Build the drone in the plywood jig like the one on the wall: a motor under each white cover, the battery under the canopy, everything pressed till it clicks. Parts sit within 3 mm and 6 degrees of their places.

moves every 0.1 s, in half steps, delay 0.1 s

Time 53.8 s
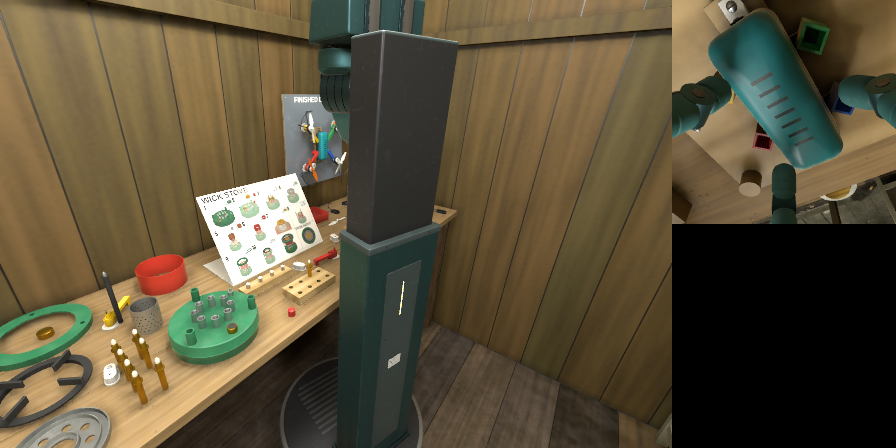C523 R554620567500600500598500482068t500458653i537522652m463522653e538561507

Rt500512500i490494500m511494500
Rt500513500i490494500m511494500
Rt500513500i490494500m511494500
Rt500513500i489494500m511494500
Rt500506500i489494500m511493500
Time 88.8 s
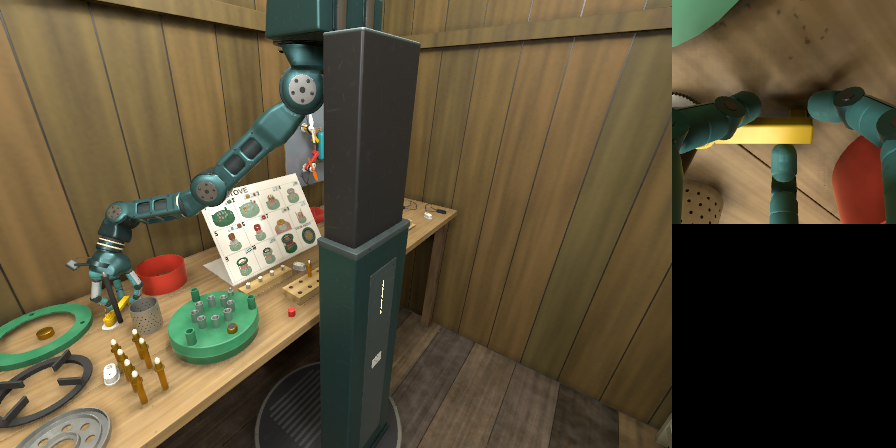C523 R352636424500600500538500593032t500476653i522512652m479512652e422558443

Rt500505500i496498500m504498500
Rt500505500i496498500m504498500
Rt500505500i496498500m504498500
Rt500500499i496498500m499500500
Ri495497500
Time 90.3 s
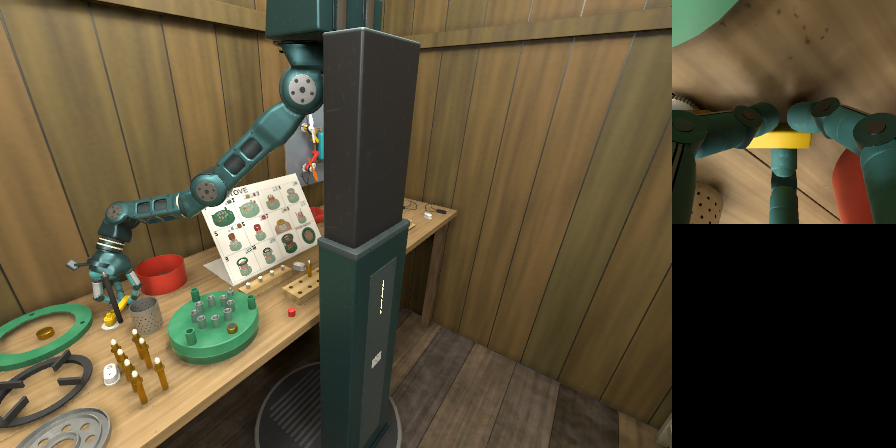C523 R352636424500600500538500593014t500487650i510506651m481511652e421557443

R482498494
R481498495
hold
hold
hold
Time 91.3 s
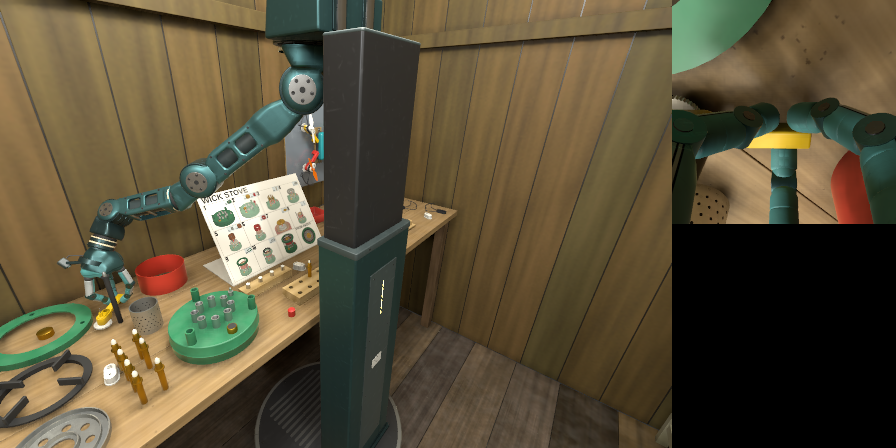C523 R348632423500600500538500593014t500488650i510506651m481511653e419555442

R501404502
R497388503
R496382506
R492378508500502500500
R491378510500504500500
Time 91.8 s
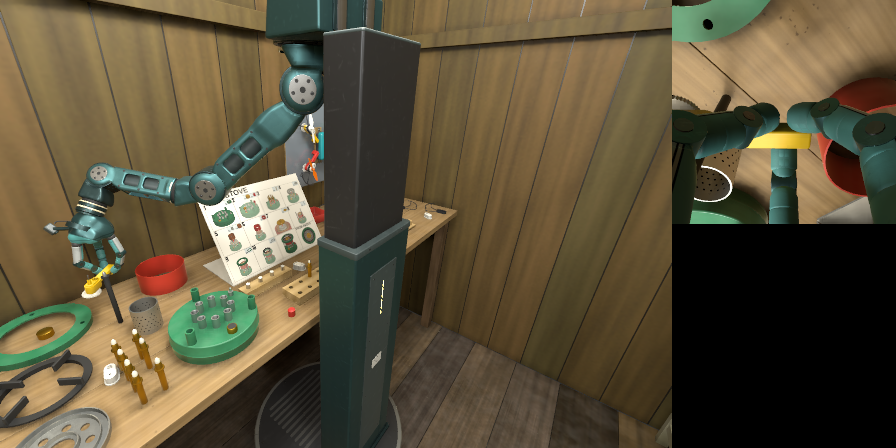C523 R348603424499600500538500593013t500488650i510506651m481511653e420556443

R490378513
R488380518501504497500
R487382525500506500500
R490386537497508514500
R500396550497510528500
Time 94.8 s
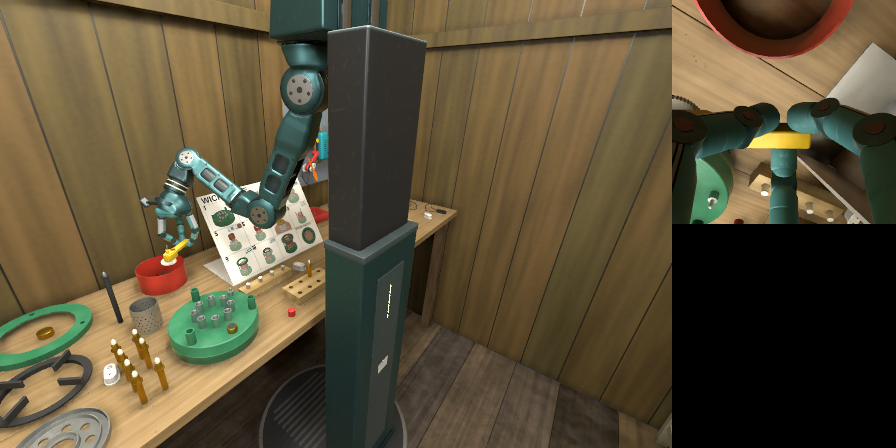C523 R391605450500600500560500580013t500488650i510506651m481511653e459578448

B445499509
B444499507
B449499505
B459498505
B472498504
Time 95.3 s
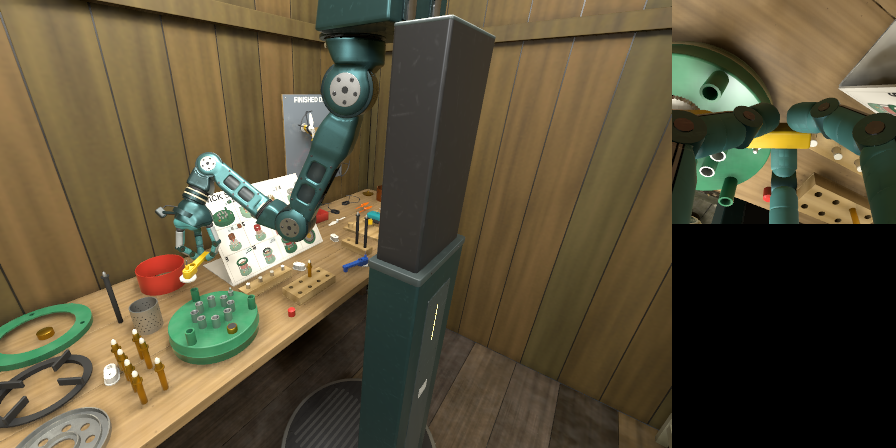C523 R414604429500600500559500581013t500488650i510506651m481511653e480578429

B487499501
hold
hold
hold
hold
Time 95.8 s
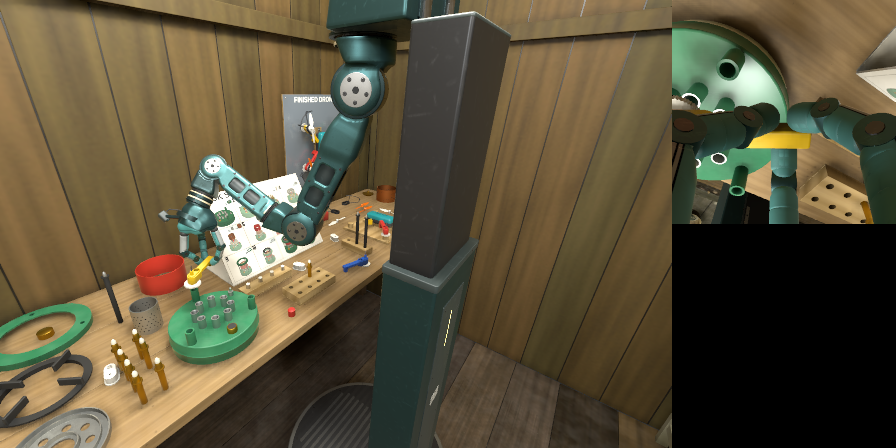C523 R415604427500600500559500581013t500488650i510506651m481511653e483578427

hold
hold
hold
hold
R498480505 B500500500
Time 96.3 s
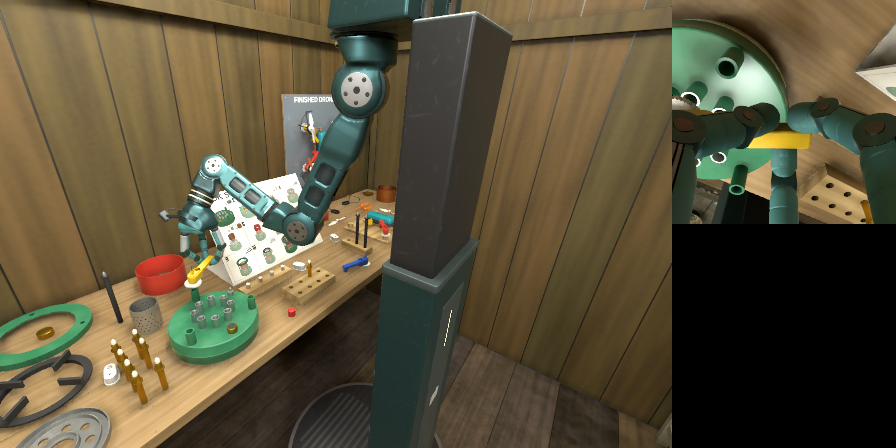C523 R416604427500600500559500581013t500488650i510506651m481511653e483578427

R500456511501504502500
R502438525501508508500
R502428540503512516500
R505424563505518526500
R510424580507522532500
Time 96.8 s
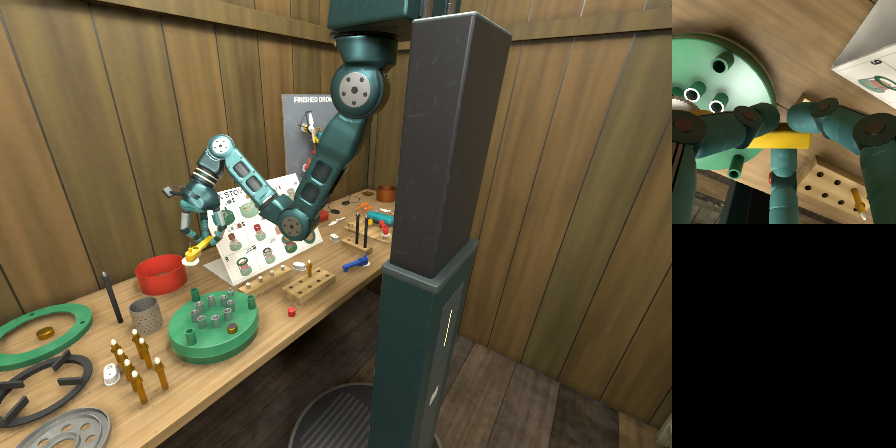C523 R416587436487599503566506575013t500488650i510506651m481511653e480576431

R515430593508526529500
R518438601508528525500
R525450607508530518500
R532460608506532515500
R539470609505534507500
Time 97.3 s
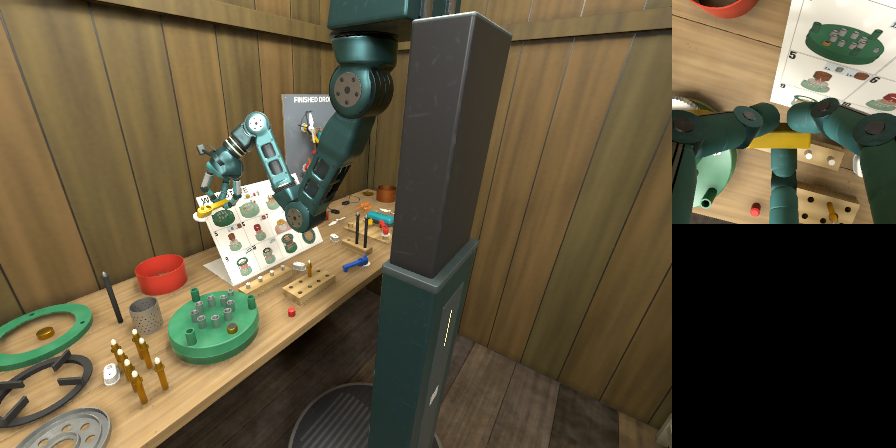C523 R421571465468593516581518555013t500488650i510506651m481511653e484575443

R546478609503534501500
R554488608502532499500
R559496605499532498500
R566502600498532494500
R573508595495532493500
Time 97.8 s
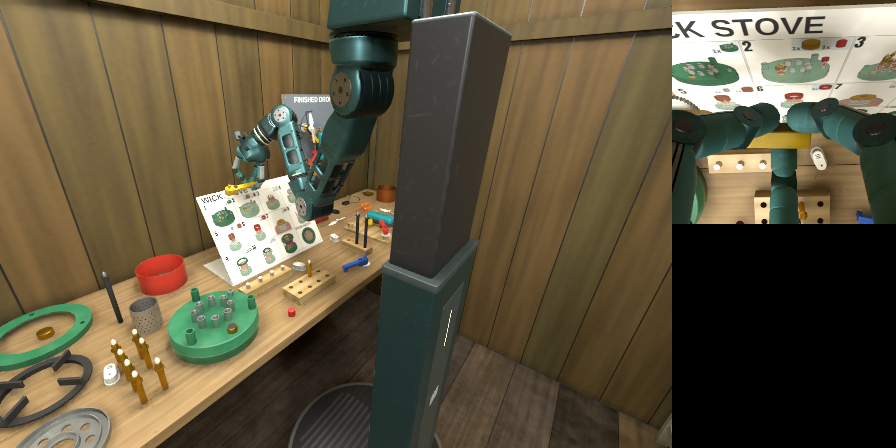C523 R437568494475594524594518528013t500488650i510506651m481511653e490572455

R579514590495532493500
R582518587494532492500
R588524580490532491500
R592528574487530490500
R594532569485530489500
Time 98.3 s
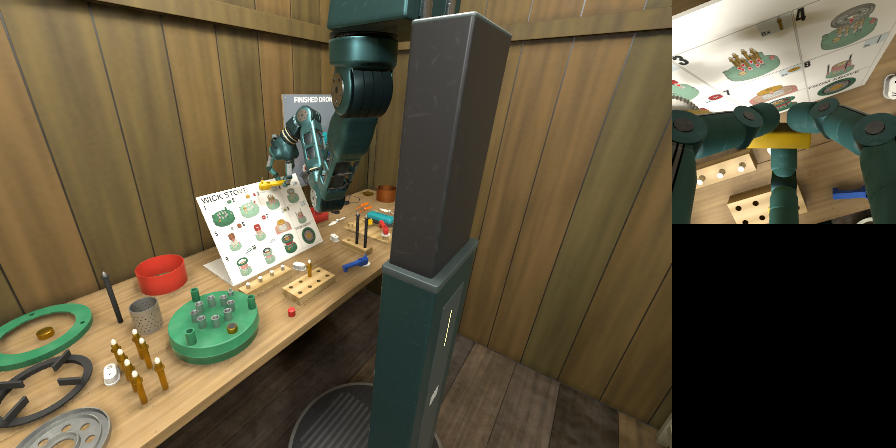C523 R461574517489597520599511497013t500488650i510506651m481511653e499570464

R596538564480530489500
R599542556478530490500
R600546551476528490500
R601552544479528491500
R602554537485526495500
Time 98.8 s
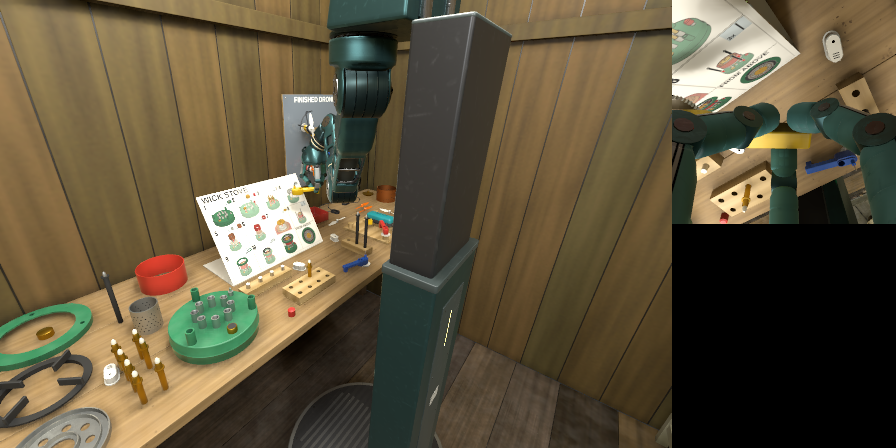C523 R489587532501600500595499469013t500488650i510506651m481511653e510566472

R601560529493526499500
R599566524499526498500
R597572518501524497500
R592578513502522499500
R584584508502520499500
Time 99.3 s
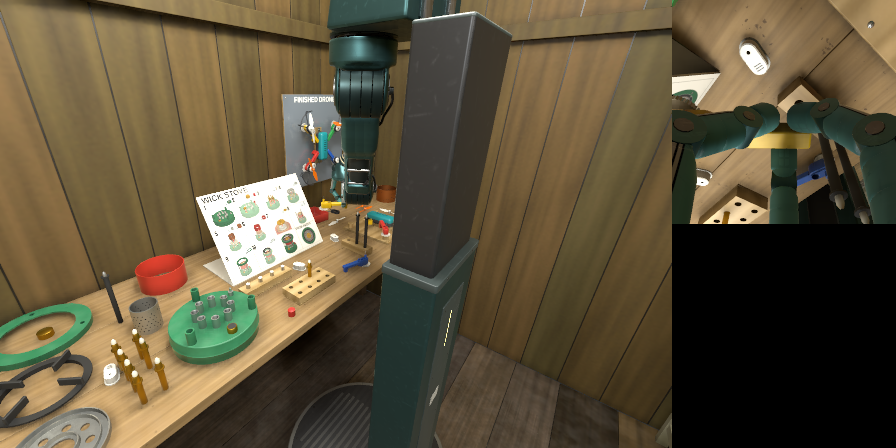C523 R516606538502600496585497447013t500488650i510506651m481511653e522568469

R574588506499518498500
R558584504499514498500
R541576500502508499500
R523564499502504499500
R511550500502504499500
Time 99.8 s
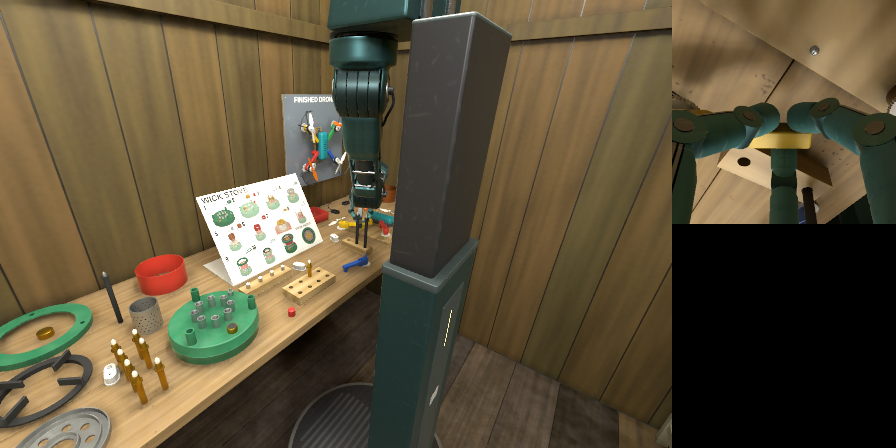C523 R530628539501600495579496438013t500488650i510506651m481511653e528569467

R504526500
R502508499
R500500500
hold
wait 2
R500508500i491495495m514492493
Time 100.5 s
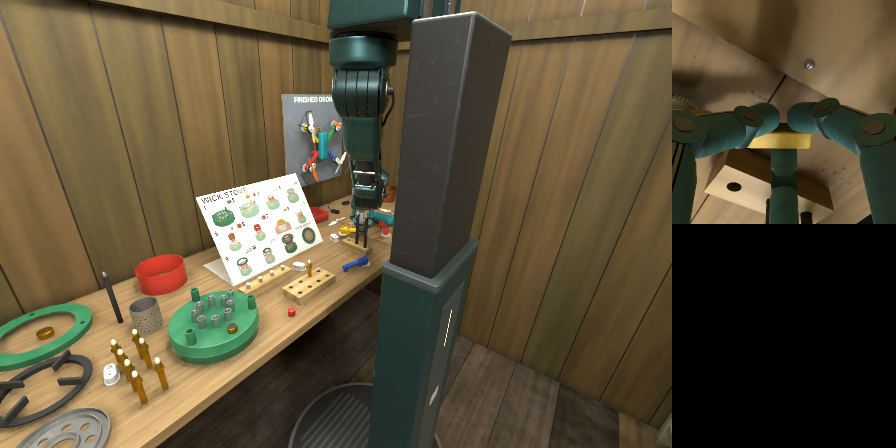C523 R531631539502600496578496437013t500488650i510506651m481511653e528569466

R500514500t500503498
R500516500m513492494
R500516500t500502499i492495496
R500514500m513493494
R500510500i492496496
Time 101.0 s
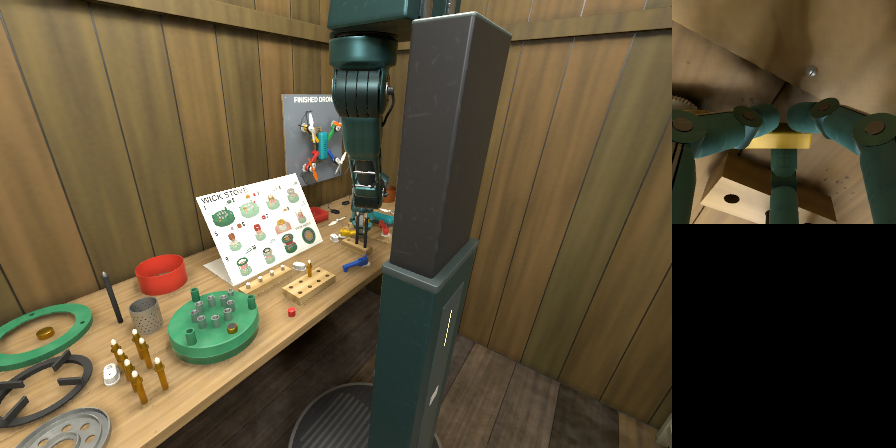C523 R531635539502600496578496437014t500487650i510506651m481511653e528569467

Rt500498500i497498498m508495496
Rt500491502i506504501m501499499
Rt500487503i513507502m496502500
Rt500487502i513508501m495503500
Rt500492501i510506501
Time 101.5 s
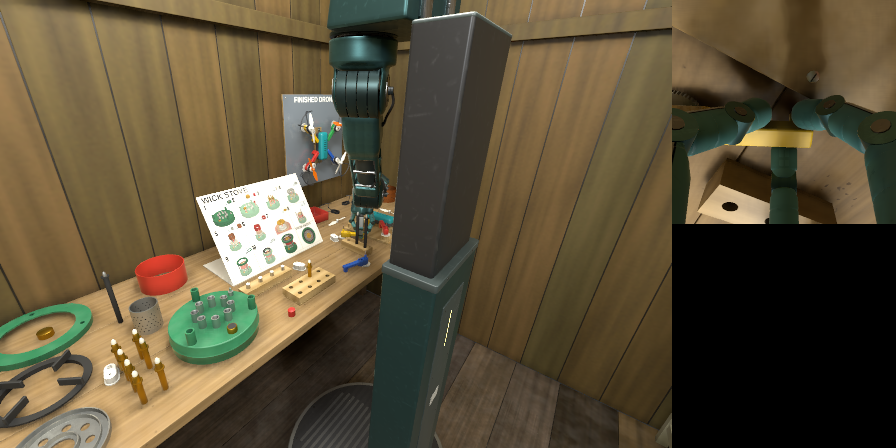C523 R531636539502600496578496437028t500477652i518510652m480512652e528569467

Rt500497500
hold
R500502500t500501500i503502501
hold
Ri503502501
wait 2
R500480500t500497500i506503501m498501500
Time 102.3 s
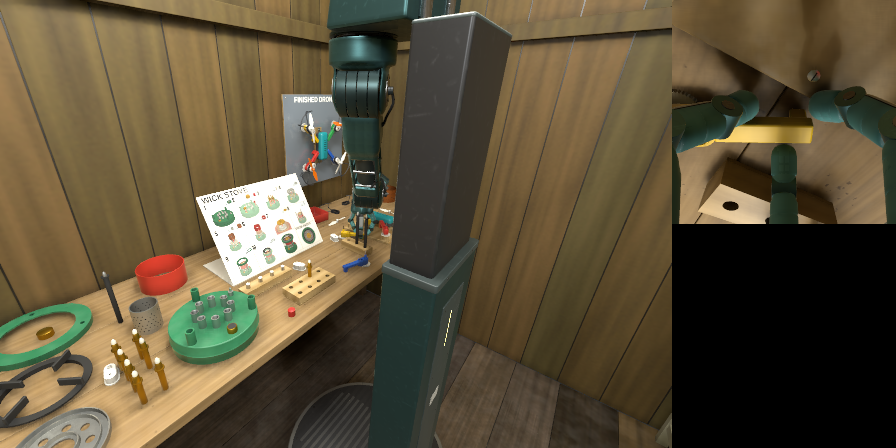C523 R531636539502600496578496437038t500473652i524514652m476514653e528569467

R496458500
R481442501t500498500i502501500
R461438501503500501500i498499500
R441454503505502502500
R429480506503504503500
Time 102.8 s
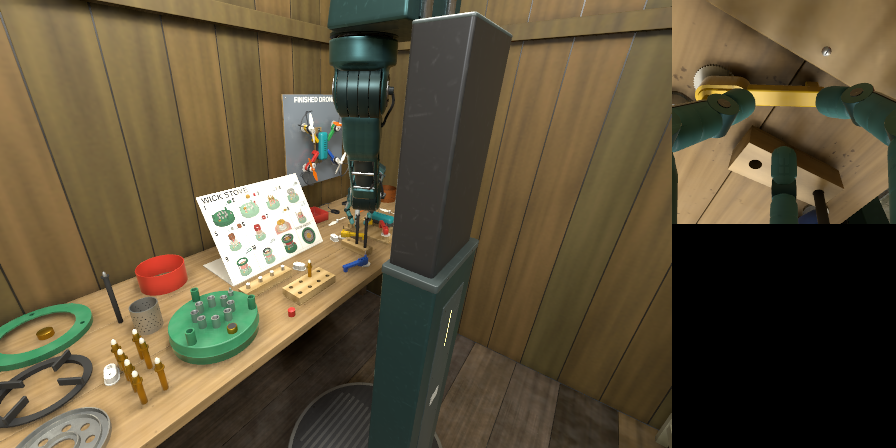C523 R523623540501600498577498437044t500470652i527515653m474515653e524571465

R441508505503502501500
R464526502503500501500
R485522500
R496506502
R500500500
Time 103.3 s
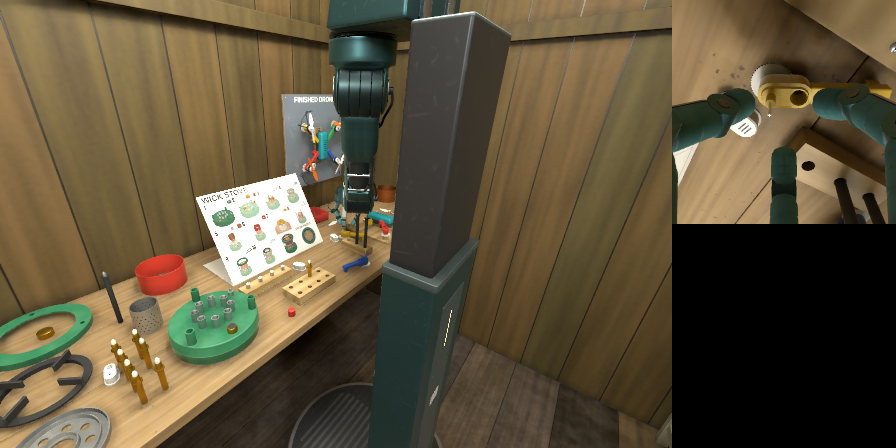C523 R514626540500600500577500436043t500470652i526515653m474515653e521572463

hold
R500502500500502500500
R502514504
R503526507500504500500
R503534507
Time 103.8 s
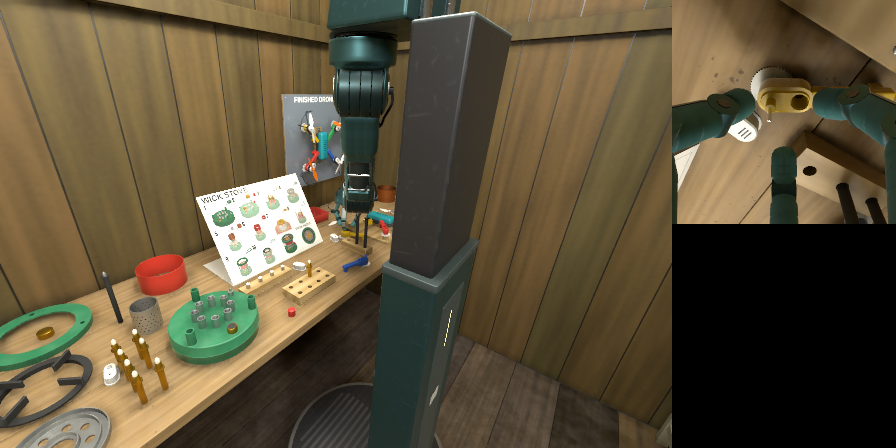C523 R514629541500600500576500435043t500470652i526515653m474515653e521571464

R502538506500502500500
R502534504
R500526500
R500514500
hold
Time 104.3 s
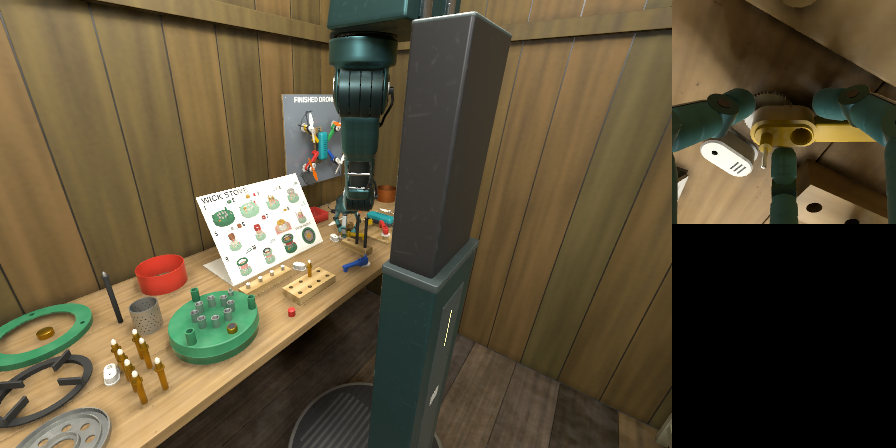C523 R515637542500600499575500434043t500470652i526515653m474515653e521571465

R500500500
Rt500503500i497498500m503498500
Rt500505500i495497500m505497500
Rt500505500
Rt500505500i495497500m505497500
Rt500505500i495497500m505497500
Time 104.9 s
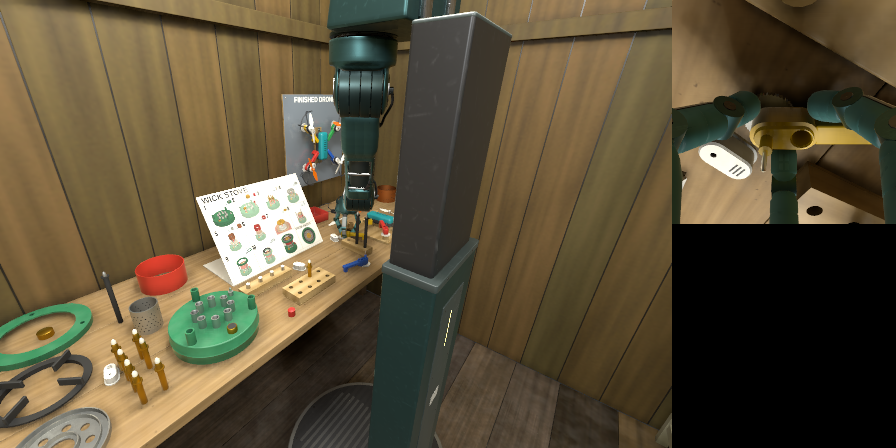C523 R515637542500600500575500434033t500475652i522512653m478512653e521571465

Rt500505500i495497500m505497500
Rt500501500i498499499m502499499
Rt500504498i494496497m506496497
Rt500507496i490494494m510494494
Rt500509496i488493494m512493494
Rt500508497
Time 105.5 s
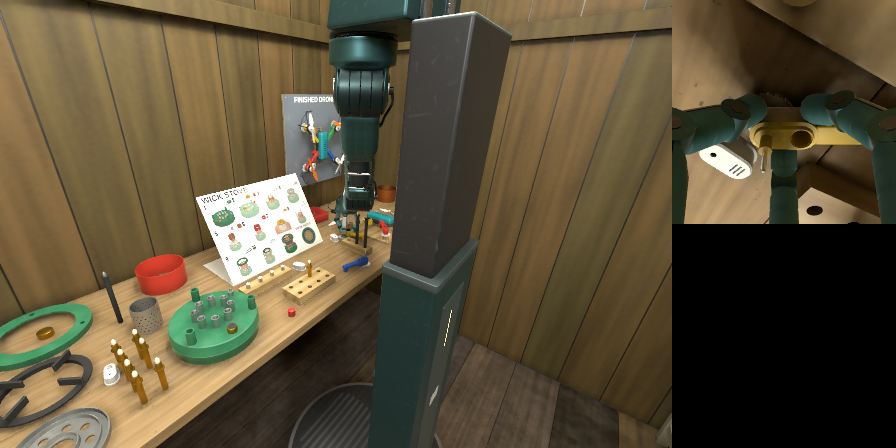C523 R515637542500600500575500434026t500479652i518510652m481511652e521571465

Ri490494495
Rt500507497
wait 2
R500478500
R502454499
R506436493500502500500
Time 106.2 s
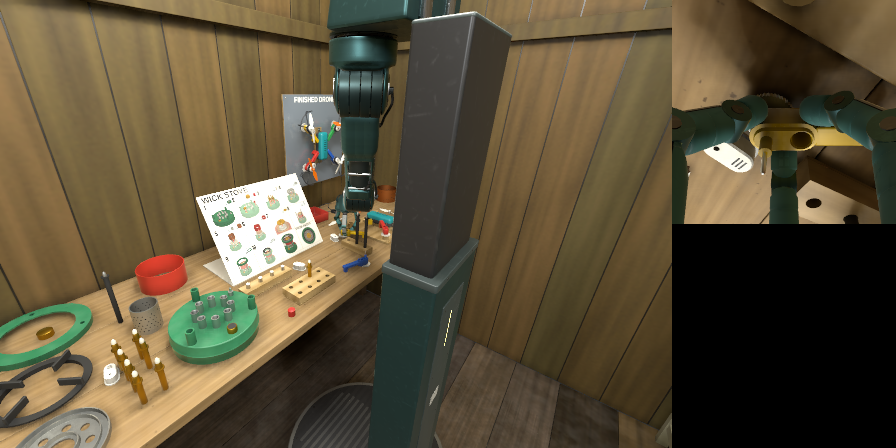C523 R515632542500600500575500434025t500479652i518510652m481511652e521571465

R510422487500504500500
R518408481500504500500
R528398473500506500500
R537396463498510501500
R544400455497512499500
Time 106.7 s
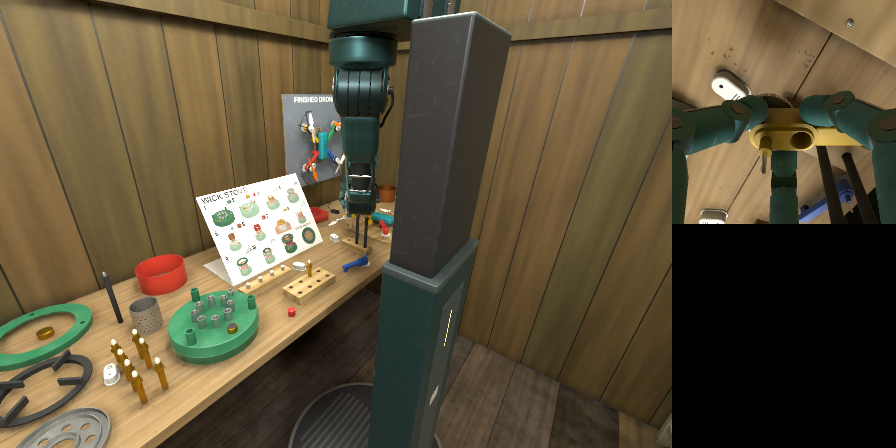C523 R521606536500600501571501430025t500479652i518510652m481511652e523572462

R553410445497514499500
R558422441498516501500
R558442441498518501500
R555464444497518499500
R546484455497514499500
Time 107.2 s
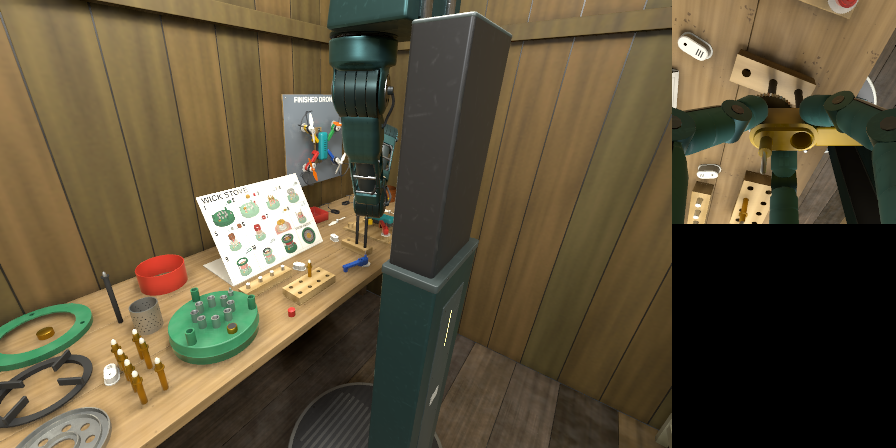C523 R536588520500600501559500420025t500479652i518510652m481511652e530573459

R534498466498510501500
R518504481498506501500
R506502493
Ri490495495
Ri490495495
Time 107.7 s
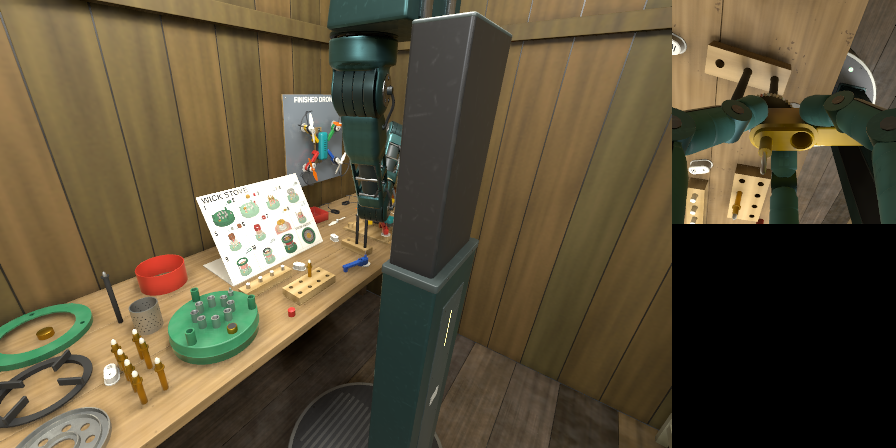C523 R541588515500600500555500417025t500479652i518510652m481511652e532574456

Ri490496495
Ri490496496 B500500504
Ri490496496m512493494 B500500511
Ri490496496 B500500520
Ri489496496 B500500528
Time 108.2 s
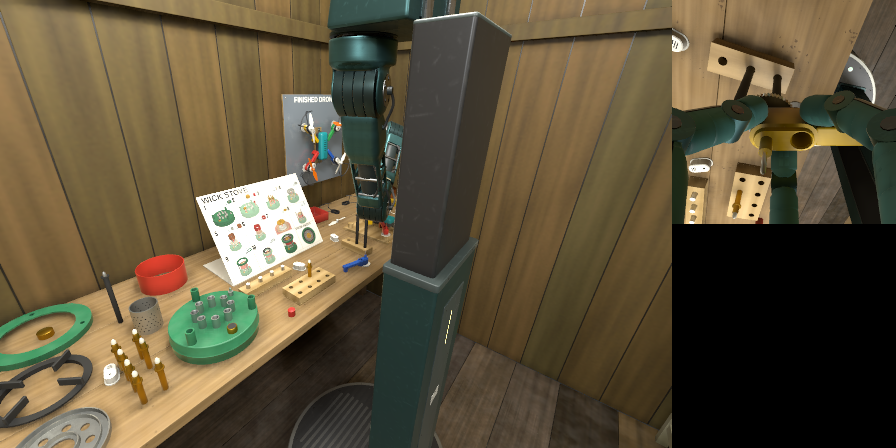C523 R537588516500600500558500418026t500479652i518510652m481511652e530574456

Ri489496495 B500500536
R498500501i489496495 B500500543
Ri489496495 B500500549
Ri489496496 B500500555
Ri489496496 B500500561
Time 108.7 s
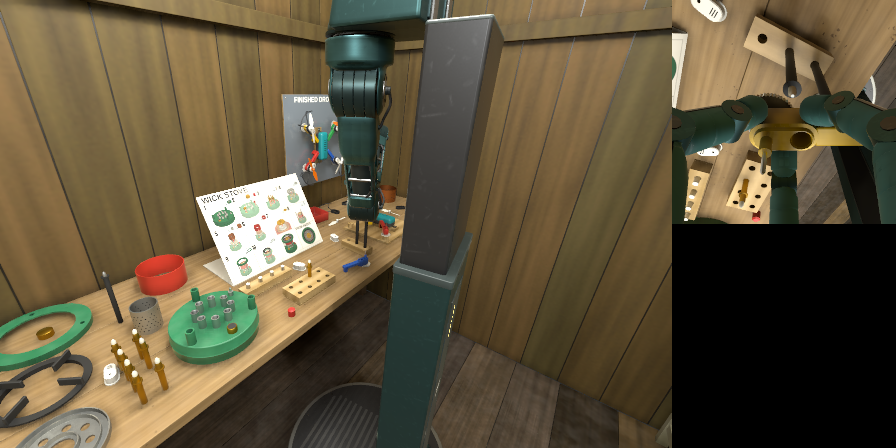C523 R518588515500600500571500430025t500479652i518510652m481511652e521574455

Ri489496496 B500500566
R498498498i489496495 B500500571
Ri489496495 B500500574
Ri489496495 B500500577
Ri489496495 B500500580
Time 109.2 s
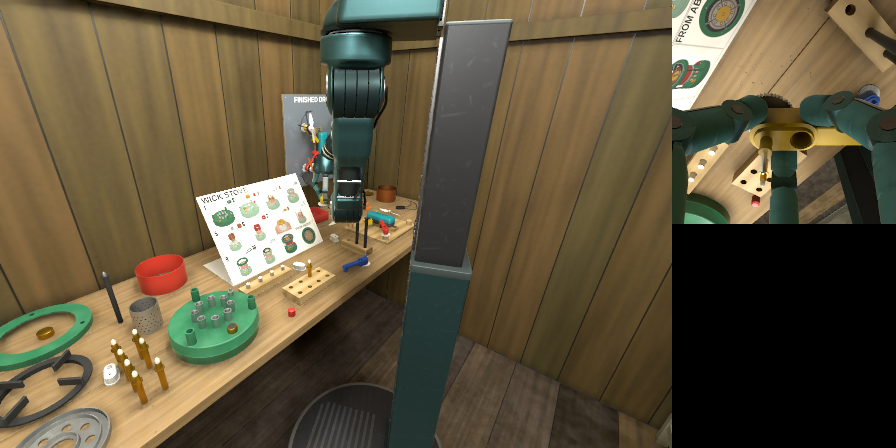C523 R489588507500600500587500451025t500479652i518510652m481511652e508574450

Ri489496495 B500500582
Ri489496495 B500500582
Ri489496496 B500500581
Ri489496496 B500500581
Ri489496496 B500500579
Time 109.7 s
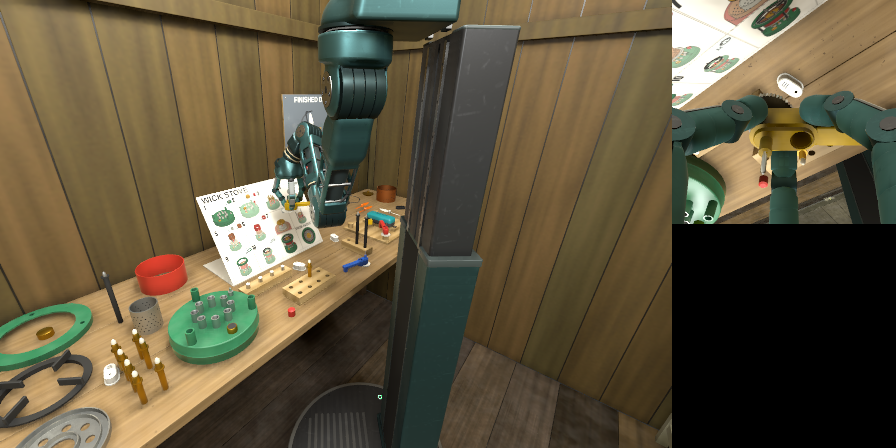C523 R460588489500600500598500481025t500479652i518510652m481511652e496574441

Ri489496495 B500500577
Ri489496495 B500500573
Ri489496495 B500500569
Ri489497495 B500500564
Ri489497495 B500500559
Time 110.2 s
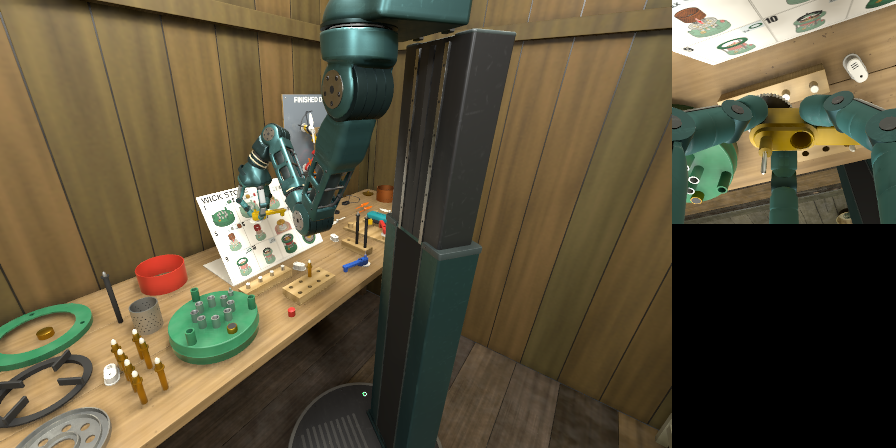C523 R440588467500600500600500508025t500479652i518510652m481511652e487574430

R502500501i489497495 B500500553
Ri489497496 B500500547
Ri489497496 B500500540
Ri489497496 B500500532
Ri489497495 B500500524
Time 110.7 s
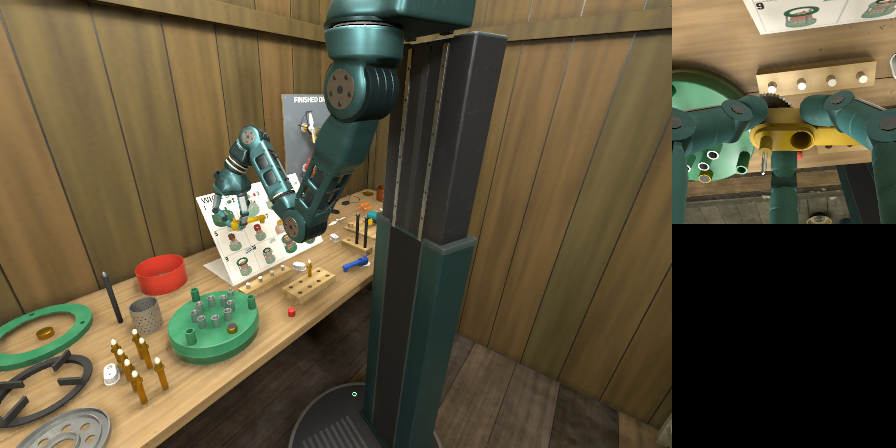C523 R431588450500600500597500525026t500479652i518510652m481511652e484574422

Ri489497495 B500500517
R500500503i489497496 B500500509
Ri490497496 B497500502
Ri490497496 B487500499
Ri489497496 B474500499
